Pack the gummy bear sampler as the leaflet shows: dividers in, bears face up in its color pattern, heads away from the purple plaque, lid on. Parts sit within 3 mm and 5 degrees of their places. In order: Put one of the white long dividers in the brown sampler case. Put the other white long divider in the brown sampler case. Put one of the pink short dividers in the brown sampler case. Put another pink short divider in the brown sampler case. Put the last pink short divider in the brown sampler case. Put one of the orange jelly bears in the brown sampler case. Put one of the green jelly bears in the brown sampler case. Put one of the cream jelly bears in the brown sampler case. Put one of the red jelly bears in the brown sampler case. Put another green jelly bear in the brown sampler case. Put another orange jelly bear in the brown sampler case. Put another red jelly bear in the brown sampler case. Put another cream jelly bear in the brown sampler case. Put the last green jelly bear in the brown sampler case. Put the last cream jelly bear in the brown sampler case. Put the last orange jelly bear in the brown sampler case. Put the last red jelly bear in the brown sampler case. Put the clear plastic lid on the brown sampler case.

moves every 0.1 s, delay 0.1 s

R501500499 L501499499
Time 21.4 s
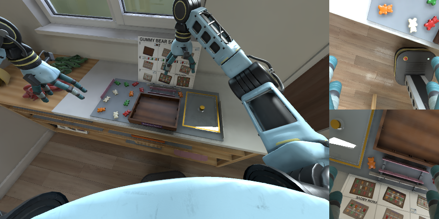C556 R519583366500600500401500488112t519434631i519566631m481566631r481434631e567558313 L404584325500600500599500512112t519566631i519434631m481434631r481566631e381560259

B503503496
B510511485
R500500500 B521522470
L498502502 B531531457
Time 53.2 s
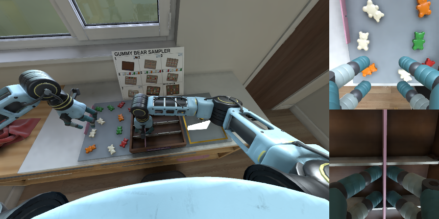C556 R476640313493600499401493486006t519489630i519511630m481511630r481489630e556584306 L417611309500600500599500512035t519526631i519474631m481474631r481526631e377561244

R501494499t500497501i500502501m500503501r500498501 L498502502t500497500i500505499m500505499r500495499
R501484499r500498501 L492506507t500494498i500510497m500510497r500490497
R503469500 L483514515t500497500i500505499m500505499r500495499
R506455500i500501500 L474522523t500490497i500515495m500515495r500485495
R513446502r500499500 L465529531t500497501i500501501m500501501r500499501
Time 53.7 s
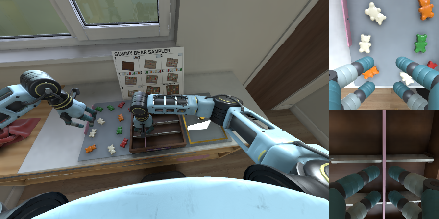C556 R476636313493600499401493486010t519487631i519513631m481513631r481487631e556582307 L414613311500600500599500512024t519521630i519481630m481481630r481519630e377561244

R524442503 L458535537t500498500i500503500m500503500r500497500
R538445505499500499500 L455537540501499501500t500492497i500512496m500512496r500488496
R554454508500500498500 L456536539t500498500i500502500m500502500r500498500
R567466510 L462531533t500491497i500512495m500512495r500488495
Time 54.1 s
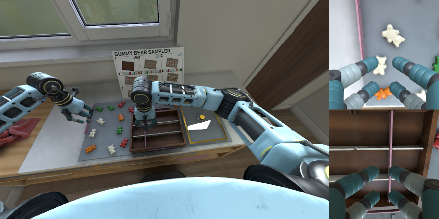C556 R482619314493600499401493486011t519487631i519514631m481513631r481486631e562576310 L402623322501600499599499512013t519516630i519487629m481487629r481513629e379566249

R578479511500500497500e567488491 L470524525t500503502i500497502m500497502r500503502
R584489512e572489483 L480516517t500494498i500511496m500511496r500489496
R587495512500500497500 Lt500504503i500492504m500493504r500507504
R588499512499500497500 Lt500497500i500503500m500503500r500497500
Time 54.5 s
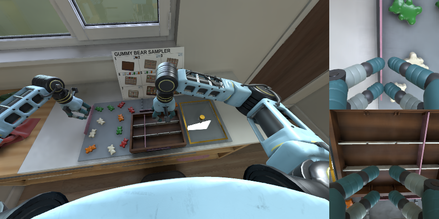C556 R504611317494600500401494486011t519487631i519514631m481513631r481486631e581573308 L392631331501600499599499513002t519512629i519493627m481493628r481507628e382570255

R588500512499500497500 Lt500504502i500490504m500492503r500508503
R589500513500500497500
R589500513500500497500
R587500513500500497500
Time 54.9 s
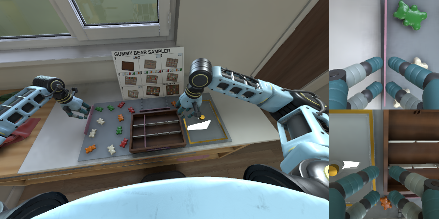C556 R527610321496600500401496486011t519487631i519514631m481513631r481486631e603569297 L390632332500600500599500513005t519512630i519491629m481490629r481510629e382570256

R582500511500500497500
R571499510500500497500
R557499507
R539499505
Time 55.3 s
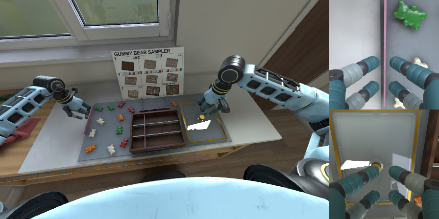C556 R556610326498600500401498486011t519487631i519514631m481513631r481486631e618563281 L390632332500600500599500513012t519514631i519486631m481486631r481514631e382570256

hold
R510500501
hold
R502500499
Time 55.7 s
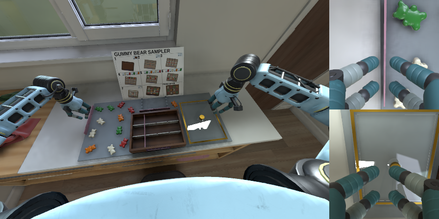C556 R565610328499600500401499486011t519487631i519514631m481513631r481486631e622560276 L390632332500600500599500513012t519514631i519486631m481486631r481514631e382570256

hold
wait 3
R499500499
hold
hold
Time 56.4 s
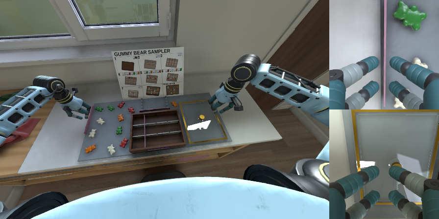C556 R566610328500600500401500486011t519487631i519514631m481514631r481486631e622560276 L390632332500600500599500513012t519514631i519486631m481486631r481514631e382570256

hold
L500506500
L500512500
L500519500
L501521500
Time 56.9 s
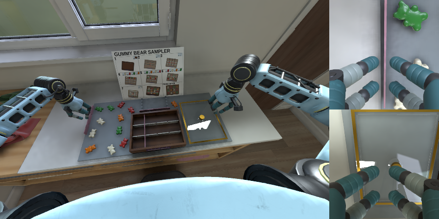C556 R565610328500600500401500486011t519487631i519514631m481513631r481486631e622561276 L390633332500600500599500513012t519514631i519486631m481486631r481514631e382571256

L501521499
L501519499t500496500i500504500m500504500r500496500
L500513500
hold
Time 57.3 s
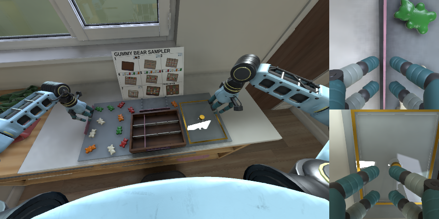C556 R565610328500600500401500486011t519487631i519514631m481513631r481486631e622561276 L390641332500600500599500513011t519514631i519486631m481486631r481514631e383573257

L500503499t500496500i500504500m500504500r500496500
Lt500496500i500504500m500504500r500496500
Lt500496500i500504500m500504500r500496500
Lt500500501i500502500m500504500r500496500
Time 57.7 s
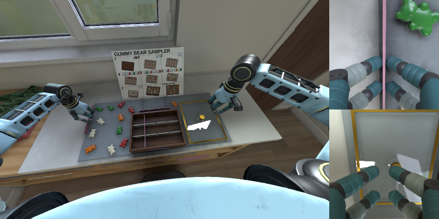C556 R565610328500600500401500486011t519487631i519514631m481514631r481486631e622561276 L390643333500600500599500513002t519509631i519491631m481491631r481509631e384574257

Lt500495498i500508497m500508497r500493497
Lt500484491i500524486m500524486r500477486
Lt500474483i500536472m500536472r500464472
L500498499t500473481i500538468m500538468r500462468
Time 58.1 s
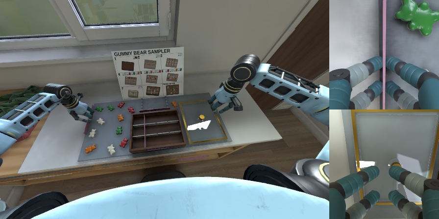C556 R565610328500600500401500486011t519487631i519514631m481513631r481486631e622561276 L390643332500600500599500513000t519508631i519492631m481493631r481508631e383574257

L501489499t500474482
L502478499
L509465498t500475483r500463469
L520459496
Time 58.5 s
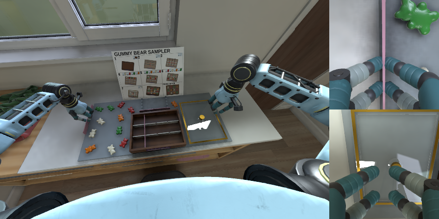C556 R565610328500600500401500486011t519487631i519514631m481513631r481486631e622561276 L390640332500600500599500513000t519506629i519494630m481494630r481506630e383573257

L541465492
L560476488
L576487486499500501500
L584494485
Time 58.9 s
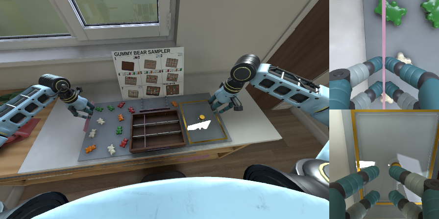C556 R565610328500600500401500486011t519487631i519514631m481513631r481486631e622561276 L400629331499600501599500513000t519506629i519494630m481494630r481506630e382570256

L587498484
L589499483
L588499483
L588499483499500500500
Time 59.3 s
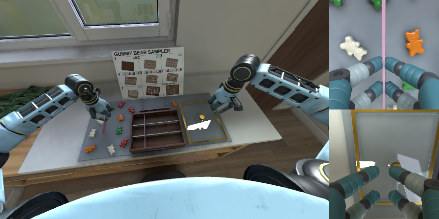C556 R565610328500600500401500486011t519487631i519514631m481513631r481486631e622561276 L426628327498600500599502513000t519506629i519494630m481494630r481506630e386574262

L588499483
L588500483
L588499483500500500500
L587499483e554511539
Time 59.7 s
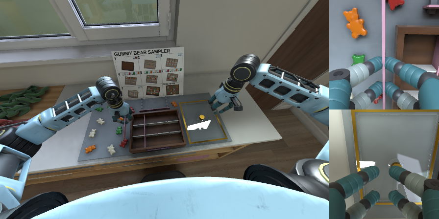C556 R565610328500600500401500486011t519487631i519514631m481514631r481486631e622561276 L454628322498600499599503513000t519506629i519494630m481494630r481506630e397581273

L583500483500500500500e554502538
L576502485500500500500e553499533
L560506488
L542509491
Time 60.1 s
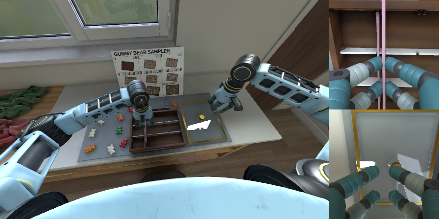C556 R565610328500600500401500486011t519487631i519514631m481513631r481486631e621561276 L480628317497600499599504513000t519506629i519494630m481494630r481506630e413583285

L524508494
hold
hold
hold
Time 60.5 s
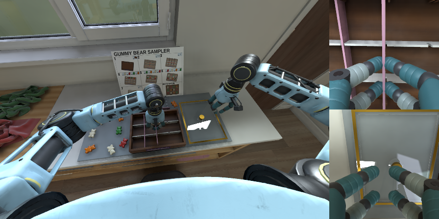C556 R565610328500600500401499486011t519487631i519514631m481513631r481486631e621561276 L491631315497600499599504513000t519506629i519494630m481494630r481506630e422584288

hold
L500505500500501500500
L500510500501502500500
L500513500
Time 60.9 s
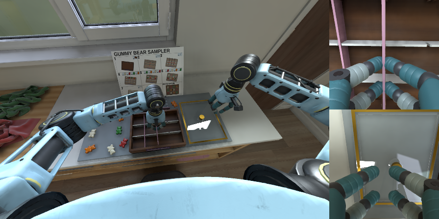C556 R565610328499600500401499486011t519487631i519514631m481514631r481486631e621560276 L492632315497600499599503512000t519506629i519493630m481494630r481506630e422584289

L500513500
L500511499
L499507499
L498504499
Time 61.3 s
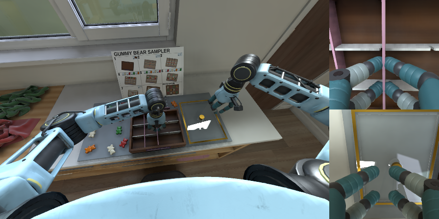C556 R565610328499600500401499486011t519487631i519514631m481513631r481486631e621560276 L492635315497600499599503511000t519506629i519493630m481494630r481506630e422585288

L496502499t500476484i500538467m500537468
L495503499
L494503499
L496503499
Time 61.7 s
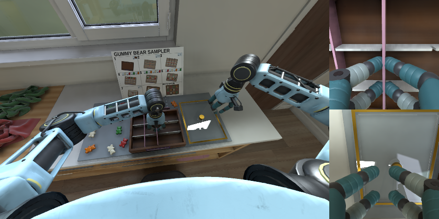C556 R565610328499600500401499486011t519487631i519514631m481513631r481486631e621561276 L491636316497600500599503511000t519506629i519494630m481494630r481506630e421585288

L499503499
L502501499
L503501499500500500500
L502503499
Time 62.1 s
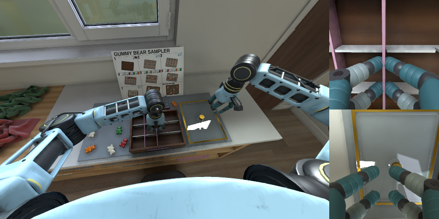C556 R565610328499600500401499486011t519487631i519514631m481514631r481486631e621560276 L491637315497600500599503511000t519506629i519494630m481494630r481506630e421586287

L500505499
L499508499
L499510499
L499508499
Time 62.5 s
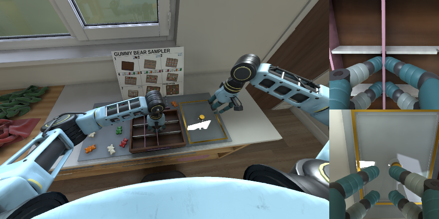C556 R565610328500600500401499486011t519487631i519514631m481513631r481486631e622560276 L491638315497600499599503511000t519506629i519494630m481494630r481506630e422586287

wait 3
Lt500487493i500522486m500522486r500479487
Lt499500500i500501500m500499500r500499500
Lt500502500i500498500m500498500r500502500
Lt500504500i500496500m500496500r500504500
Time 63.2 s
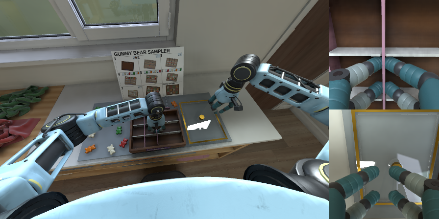C556 R565610328499600500401499486011t519487631i519514631m481513631r481486631e621561276 L491640315497600500599503511000t519506629i519493630m481494630r481506630e422587287

hold
hold
Lt500502500i500498500m500498500r500502500
Lt500502501m500498501r500502501
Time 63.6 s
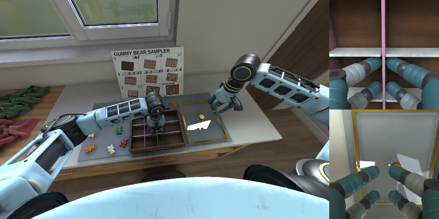C556 R565610328499600500401499486011t519487631i519514631m481513631r481486631e621561276 L491640315497600499599503511005t518510630i519489630m481489630r481510630e422587287

L499493499t500503502i500498501m500498501r500503501
L499483499t500502501m500498501
L497473504500507498500
L494467513500519496500t500501500i500499500
L489470524499533493500m500499500
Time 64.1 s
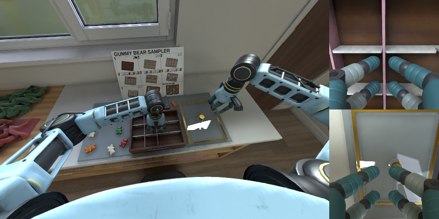C556 R565610328499600500401499486011t519487631i519514631m481513631r481486631e621560276 L491638315497600500599503511010t518513631i519487631m481487631r481513631e421585287

L485480533498545491500
L483489539497553489500
L482495542496556488500
L483498543494558489500
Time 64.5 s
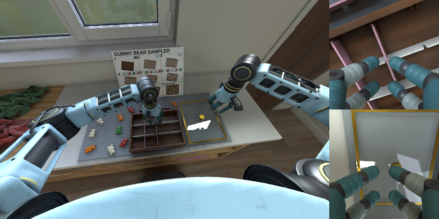C556 R565610328499600500401499486011t519487631i519514631m481513631r481486631e621560276 L488629324505600497595494469011t518514631i519486631m481486631r481513631e418579289

L483499543493558490500
L484499542492557491500
L485501540491555492500
L487504534492548494500
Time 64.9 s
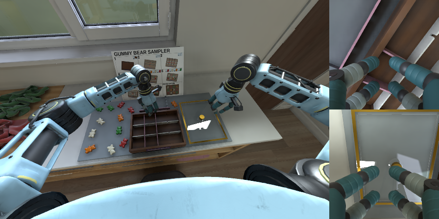C556 R565610328500600500401500486011t519487631i519514631m481513631r481486631e621560276 L483629338510598483558481421011t518514631i519486631m481486631r481513631e423575293

L490509525494537497500
L493511515496524498500
L495508507498513500500
hold
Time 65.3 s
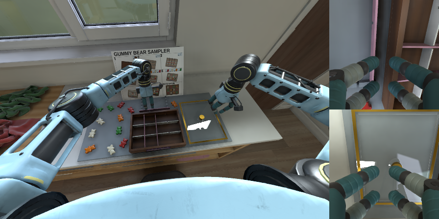C556 R565610328500600500401500486011t519487631i519514631m481513631r481486631e621560276 L479631347505596471517471406011t518514631i519486631m481486631r481513631e437570297

hold
L499500499501501500500
hold
hold
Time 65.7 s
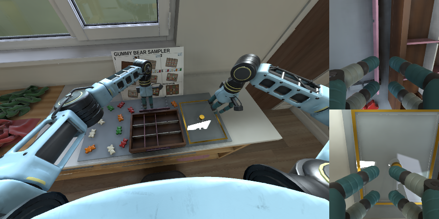C556 R565610328500600500401499486011t519487631i519514631m481513631r481486631e621560276 L478632348504595470513470405011t518514631i519486631m481486631r481513631e440570298

L499506498
L499512498
L499518498
L500521499
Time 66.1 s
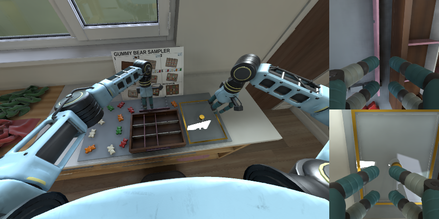C556 R565610328499600500401499486011t519487631i519514631m481513631r481486631e621560276 L478634348504595471512470405011t518514631i519486631m481486631r481513631e440571297

L500522499
L499520498t500495500i500505500m500505500r500496500
L499513498
L499507498t500495500i500505500m500505500r500495500
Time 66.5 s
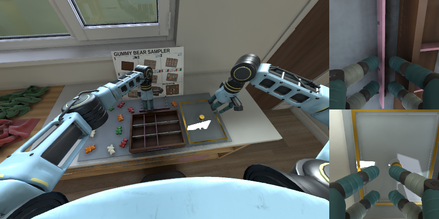C556 R565610328499600500401499486011t519487631i519514631m481513631r481486631e621560276 L479640348504595470512470405011t518514631i519486631m481486631r481513631e443573297

Lt500495500i500505500m500505500r500495500
L499499498t500497500i500505500m500505500r500495500
L499490498t500499499i500502499m500502499r500499499
L500480498501499500500t500488494i500518490m500518490r500483491
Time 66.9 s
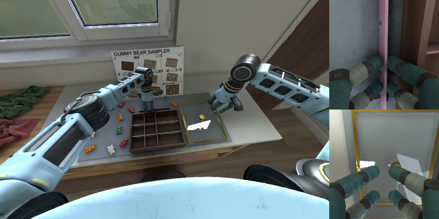C556 R565610328499600500401499486011t519487631i519514631m481513631r481486631e621560276 L479642348504595471512470405001t518508632i519491632m481491632r481509631e444574297

L502467494501495500500t500478486i500532477m500533477r500468478
L507460488502489500500t500472480i500540466m500540466r500461467
L514464477504476501500t500474482i500539468r500462469e462502495
L522474465506464502500r500463469
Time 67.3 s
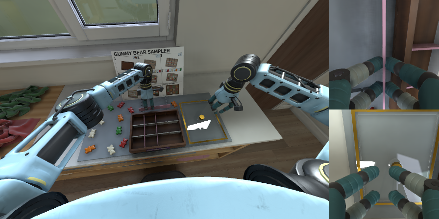C556 R565610328499600500401499486011t519487631i519514631m481513631r481486631e621560276 L480635347505596472516472405000t518506629i519493630m481494630r481506630e437572297

L528486457507454504500i500539467
L532492453508449505500
L534496450507446506500
L535498450506445506500
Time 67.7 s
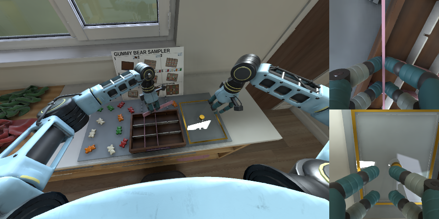C556 R565610328499600500401499486011t519487631i519514631m481513631r481486631e622560276 L488628336510598484555481419000t518505629i519493630m481494630r481506630e426575294

L536499450505445507500
L536500451504446507500e517517497
L534501454503449508500
L531502458501454507500
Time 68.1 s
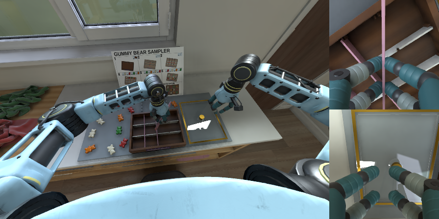C556 R565610328499600500401499486011t519487631i519514631m481513631r481486631e621560276 L498628324509600495589490456000t518505629i519493630m481494630r481506630e425579292

L524506467501463506500
L517509475500473505500
L509508485500484503500
hold
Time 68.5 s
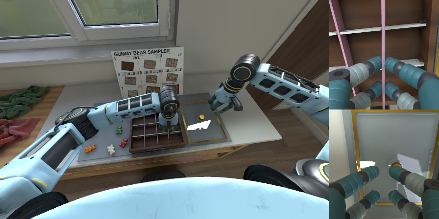C556 R565610328499600500401499486011t519487631i519514631m481513631r481486631e621561276 L507630311501600500600499506000t518505629i519493630m481494630r481506630e433584292

Lt500476484
hold
hold
hold
L500505500
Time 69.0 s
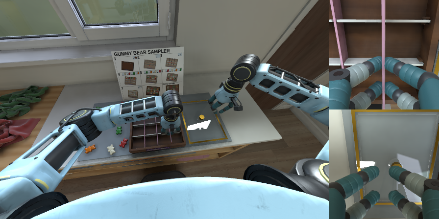C556 R565610328499600500401499486011t519487631i519514631m481513631r481486631e621561276 L509631309500600499599500512000t518505629i519493630m481494630r481506630e434585291

L500509500500501501500
L501512500
L501512500
L500511499
